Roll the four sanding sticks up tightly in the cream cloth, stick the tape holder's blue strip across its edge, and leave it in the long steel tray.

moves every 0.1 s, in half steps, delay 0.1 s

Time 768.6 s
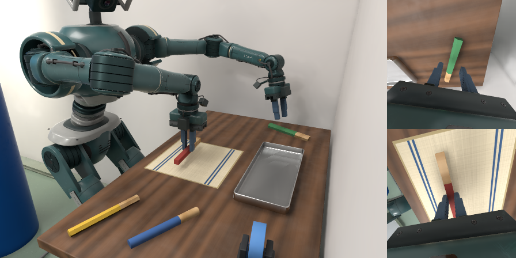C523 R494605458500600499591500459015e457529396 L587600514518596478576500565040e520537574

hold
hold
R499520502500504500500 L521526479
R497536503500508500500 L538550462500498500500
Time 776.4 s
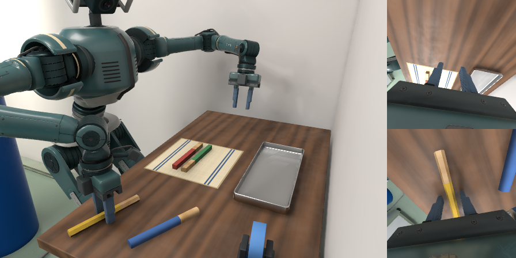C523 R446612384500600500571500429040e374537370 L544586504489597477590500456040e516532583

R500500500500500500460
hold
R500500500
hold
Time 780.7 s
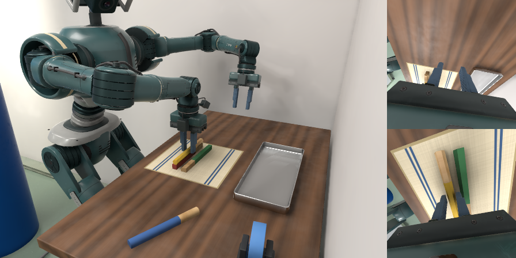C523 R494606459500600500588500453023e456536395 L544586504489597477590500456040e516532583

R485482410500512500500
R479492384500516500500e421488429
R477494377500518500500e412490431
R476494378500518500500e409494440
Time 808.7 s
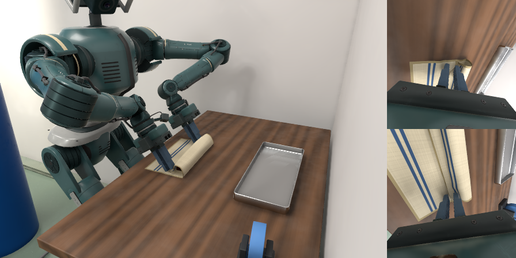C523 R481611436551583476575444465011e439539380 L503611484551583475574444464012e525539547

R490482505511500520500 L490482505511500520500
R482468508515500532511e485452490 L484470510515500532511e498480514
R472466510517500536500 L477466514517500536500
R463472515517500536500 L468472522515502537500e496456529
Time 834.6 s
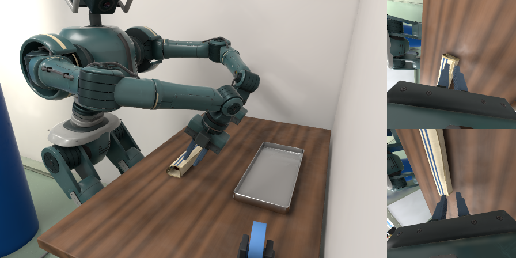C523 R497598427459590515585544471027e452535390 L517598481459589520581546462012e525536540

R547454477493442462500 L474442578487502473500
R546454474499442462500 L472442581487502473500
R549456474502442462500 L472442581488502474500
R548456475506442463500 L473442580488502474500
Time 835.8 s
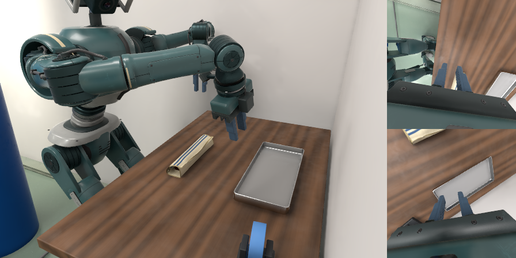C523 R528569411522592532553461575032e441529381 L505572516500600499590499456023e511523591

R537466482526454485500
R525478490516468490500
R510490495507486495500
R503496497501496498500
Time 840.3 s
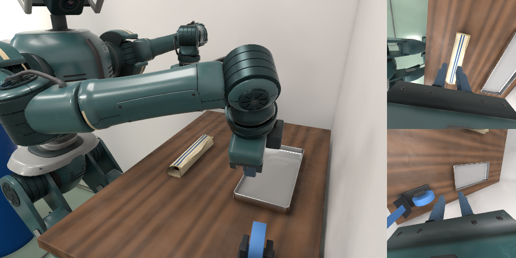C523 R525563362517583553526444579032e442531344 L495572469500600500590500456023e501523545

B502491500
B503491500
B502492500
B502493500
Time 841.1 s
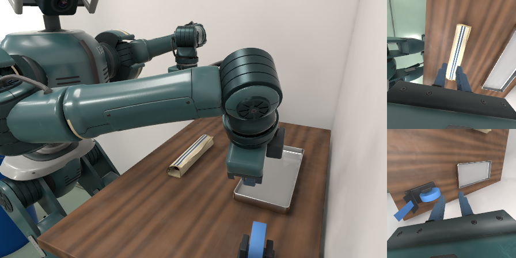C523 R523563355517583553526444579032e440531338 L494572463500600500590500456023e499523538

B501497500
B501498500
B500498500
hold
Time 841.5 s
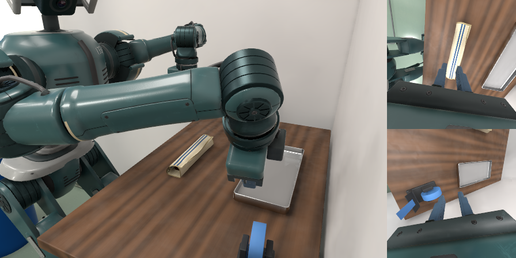C523 R523563354517583553526444579032e440531336 L493572462500600500590500456023e499523537

hold
hold
hold
hold
hold
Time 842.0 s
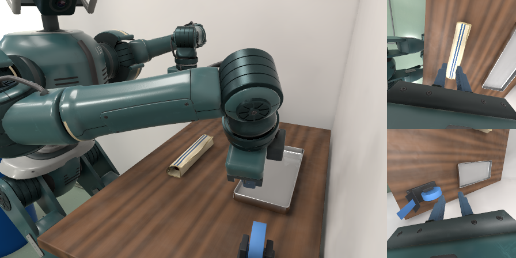C523 R523563354517583553526444579032e440531336 L493572461500600500590500456023e499523536

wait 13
R494508471
R488516444
R487518441
R493512457
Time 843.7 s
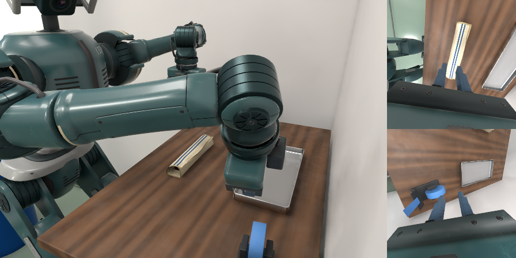C523 R522565348517583553526444579032e440531335 L493572461500600500590500456023e499523536

R495508469e508510507
R496508478e509526508
R498508487e509528508
R498504496
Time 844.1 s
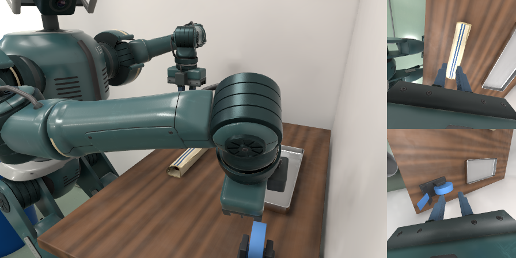C523 R520567340518583553525444579032e441534336 L493572461500600500590500456023e499522536

hold
hold
R495510475496508499494
R490520451491518498500
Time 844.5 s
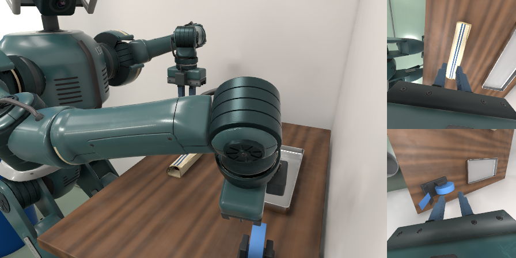C523 R520567340517583553525444579032e441536337 L493572461500600500590500456023e499523536

R487526439490520499500
R487526441491520498500
R487526441490520499500
R487526441490518499500
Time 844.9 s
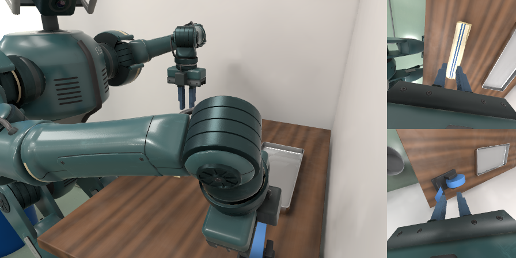C523 R518572328525586545535449578026e435539331 L493572461500600500590500456023e499523536

R493518457493514499500
R494512471496510499500
R496506483496506499500
R498504490
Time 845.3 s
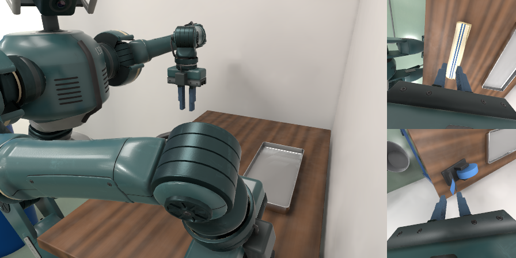C523 R515576319530588537544453577026e431540328 L493572461500600500590500456023e499523536

hold
hold
hold
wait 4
R512516513500502500500
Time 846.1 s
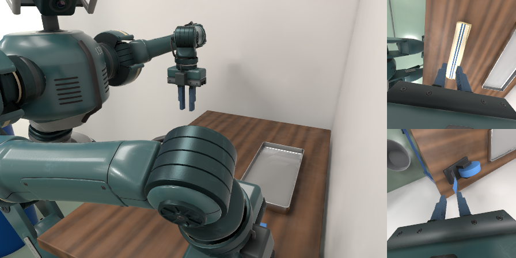C523 R515577317531588536544454577026e430541327 L493572461500600500590500456023e499523536

R520534526500504500500
R520540528
R514530520
R509516511
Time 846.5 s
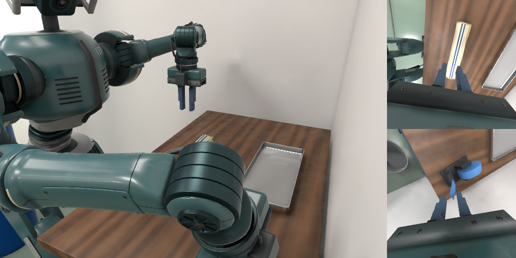C523 R519583322531588535546454576026e431543329 L493572461500600500590500456023e499523536

hold
hold
R499500502500500500474
hold
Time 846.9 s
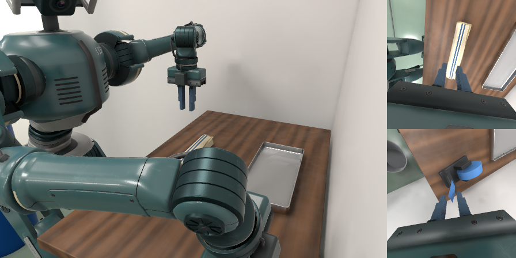C523 R520584323531588535546454576026e432544329 L493572461500600500590500456023e499523536

hold
hold
hold
hold
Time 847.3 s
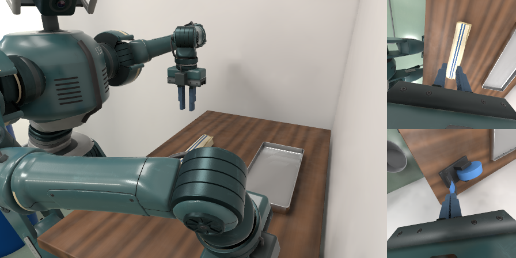C523 R519584323531588535546454576001e432545329 L493572461500600500590500456023e499523536

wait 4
R500486500
R500472500
R500460494
R494450489498502499500
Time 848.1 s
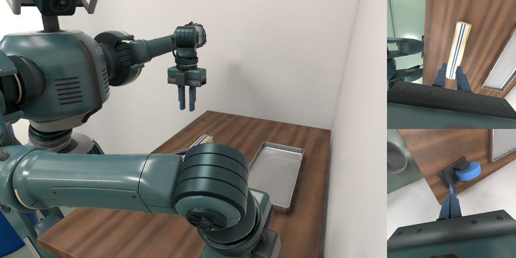C523 R520583324530588535546454576001e432544329 L494572461500600500590500456023e499523536

R484452500498510499500
R476468519497518503500 L500500503
R469490550498528506500 L504500514
R464504575496534507500 L509500526
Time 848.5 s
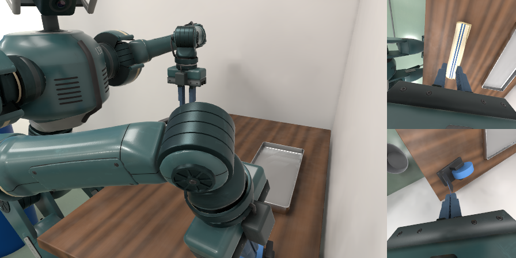C523 R517574324533589532551455573001e428541326 L493572462500600500590500456023e499523536

R461512591496538507500 L510500535
R458514604498542509500 L511500539
R451516614498548509500 L513500543
R450514615498550511500 L514502544
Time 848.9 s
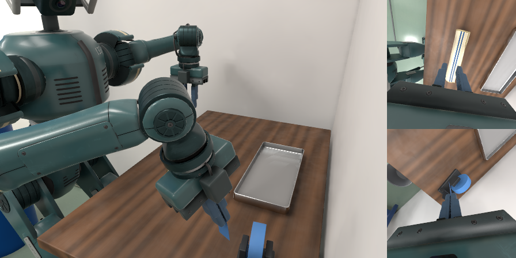C523 R508576343535592519572461557001e417544320 L495572468500600499590500456023e494525543

R450514615499550513500 L511502539
R453514615501548511500 L507500525
R453516615501548511500 L504500511
R450516615501550511500 L503500505
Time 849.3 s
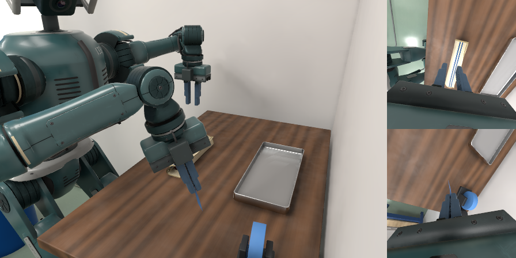C523 R498579367532595505590468528001e420545322 L498572476500600499590500456023e488529550

R450514615504552511500 L502500504
R451514614504550511500
R451516614505550512500e574484561 L500500500
R453514615506550511500e573458569
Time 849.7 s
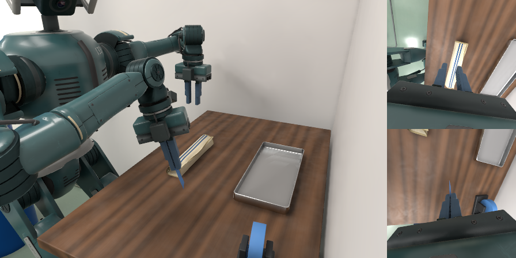C523 R487582392525597496597475493001e435546332 L498572477500600500590500456023e487529551

R456512602506546508500e563460568
R468508570503532505500e540472548 Le499498502
R483504538503518503500e520476526
R492502522503512503500
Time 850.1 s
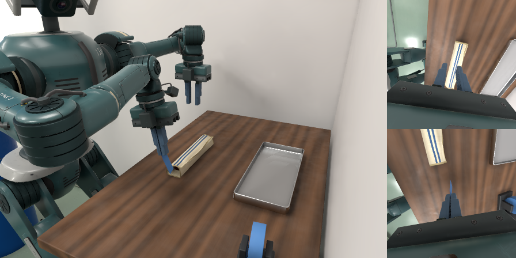C523 R478585412517598492591481463001e448538345 L498572477500600500590500456023e487529551

R494502513503508503500
R498500506
hold
hold
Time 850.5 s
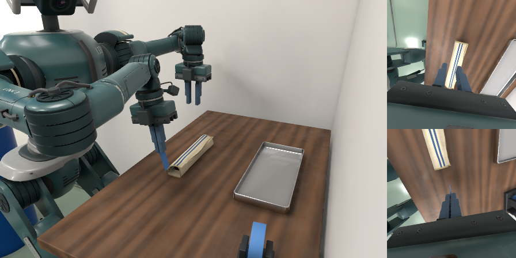C523 R477585416515599492589483457001e450537347 L498572477500600500590500456023e487529551

hold
B500502500
B501507500
B503513500
B504519500
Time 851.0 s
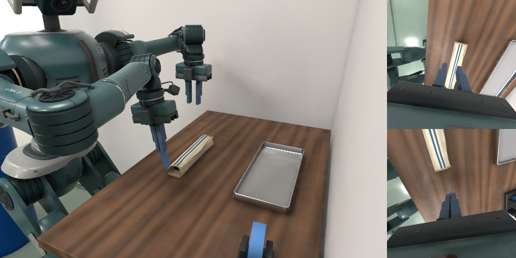C523 R478585417515599492589483457001e450537348 L499572479500600500590500456023e488529552

B505524500
B506529500
B506532501
B507534501
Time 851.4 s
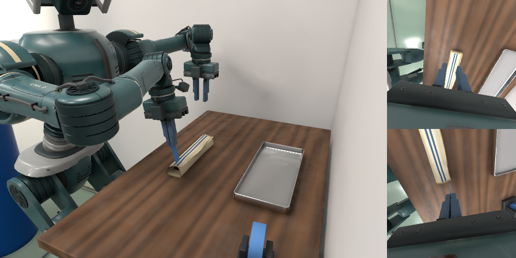C523 R485585426515599492589483457001e456537356 L506572487500600500590500456023e494529560

B507535500
B507536500
B507535500
B507533500
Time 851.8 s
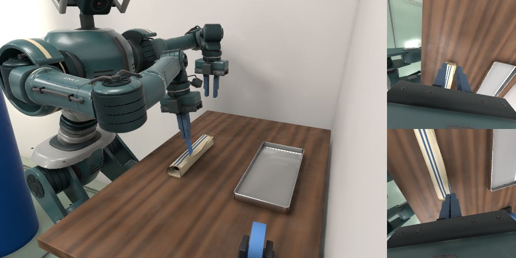C523 R494585439515599492589483457001e466537368 L516572500500600500590500456023e503529572

B506530500
B505527501
B504523501
B503517500
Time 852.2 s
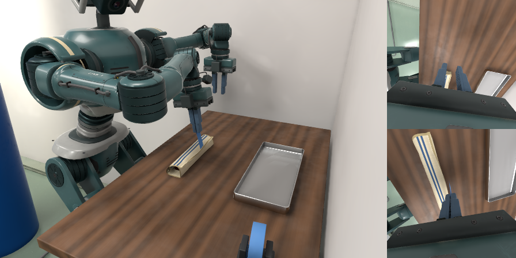C523 R502585449515599492589483457001e474537379 L523572511500600500590500456023e512529583

B502511500
B501505500
hold
hold
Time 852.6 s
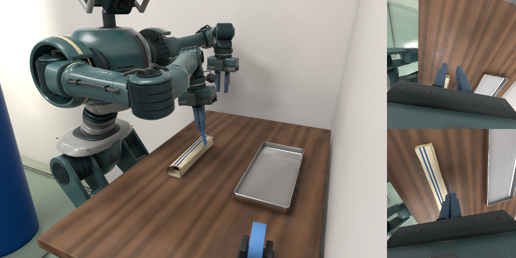C523 R505585452515599492589483457001e478537384 L526572514500600500590500456023e515529587

hold
hold
R494524500
R489548501500498500500
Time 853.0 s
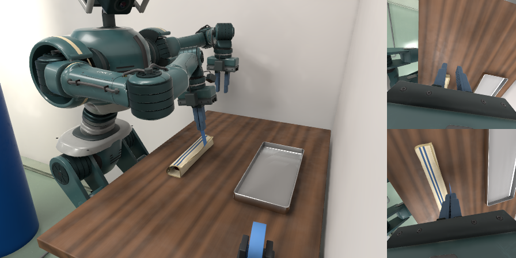C523 R504585452515599492589483457001e478537384 L526572514500600500590500456023e515529587

R485554502500498497500
R485548505498498496500
R479532509498500493500
R475520510498500493500
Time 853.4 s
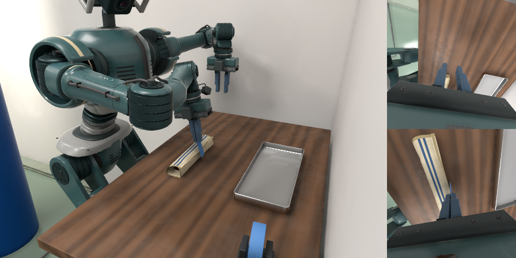C523 R501596453517598492589481459001e477542383 L526572514500600500590500456023e515529587

R475516510502500501500
R478518510505500512500
R485518508509500521500
R489516506512500523500
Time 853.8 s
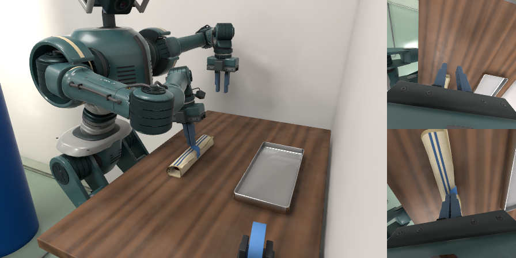C523 R496600455514599494590485458001e477545384 L526572514500600500590500456023e515529587

R493512502508500518500
R497506500503500508500
hold
hold
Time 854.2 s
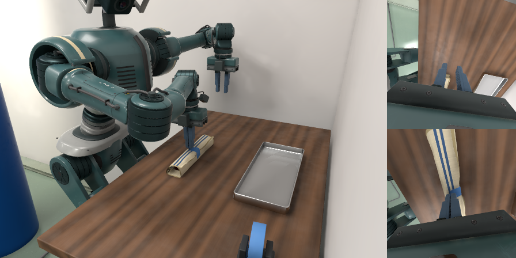C523 R495602456504600498591496458001e476548383 L526572514500600500590500456023e515529587

hold
hold
hold
hold
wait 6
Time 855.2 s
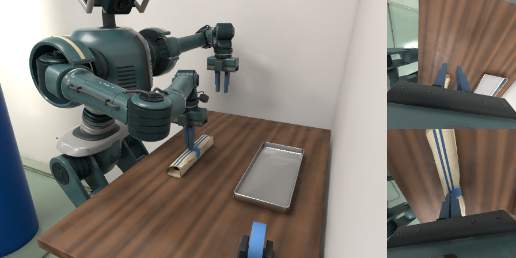C523 R495602456504600498591496458001e476548383 L526572514500600500590500456023e515529587

hold
hold
hold
hold
hold
